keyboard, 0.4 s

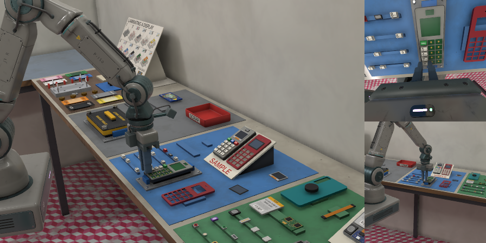R -141 590 1186, 0 100 0, 46 0 -89, 13. Base. Camera 631, -3 36 93, 100 7 0

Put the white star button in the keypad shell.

> d1 f1 x2
